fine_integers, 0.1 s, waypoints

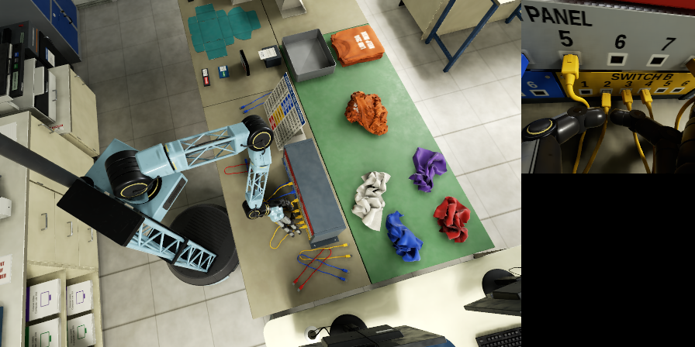R 375 -538 43, 45 -66 -60, -80 -60 7, 5, tips 0 -16 157, 30 125 157, 0 12 159, -30 123 159. Camera -26 -639 1659, 30 22 -93, 48 -88 -5
37498,-53825,4265,22218,-10676,10618,529,0,-1609,15743,3034,12488,15686,0,1250,15931,-3034,12257,15896

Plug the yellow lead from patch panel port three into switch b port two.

38421,-54691,4065,22256,-10616,10645,573,0,-1487,15846,3034,12459,15613,0,1331,15959,-3034,12533,15633
